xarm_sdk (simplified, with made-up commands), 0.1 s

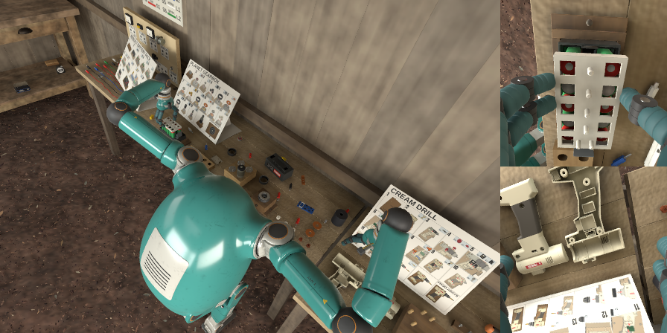R 257 -466 223, 0 0 -100, 27 96 0, 126, tips 0 -75 146, 12 74 147, -12 74 147. L 277 638 94, 0 -2 -100, 100 -1 0, 57, tips 0 42 146, 12 -32 146, -12 -32 146. Base. Camera -372 -414 1075, 55 41 -73, 68 -72 11
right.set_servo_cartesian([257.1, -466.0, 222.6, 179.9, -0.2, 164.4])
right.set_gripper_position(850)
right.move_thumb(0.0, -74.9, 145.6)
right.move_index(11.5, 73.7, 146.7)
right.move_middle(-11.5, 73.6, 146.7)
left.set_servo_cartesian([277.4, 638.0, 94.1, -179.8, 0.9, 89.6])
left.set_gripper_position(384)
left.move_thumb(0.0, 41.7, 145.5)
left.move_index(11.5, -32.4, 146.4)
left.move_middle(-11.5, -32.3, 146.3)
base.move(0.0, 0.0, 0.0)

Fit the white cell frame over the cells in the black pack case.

left.set_servo_cartesian([277.4, 637.8, 90.0, -179.9, 1.2, 89.6])
left.set_gripper_position(286)
left.move_thumb(0.0, 36.0, 145.3)
left.move_index(11.5, -28.8, 145.8)
left.move_middle(-11.5, -28.8, 145.7)
base.move(-0.1, 0.0, 0.0)
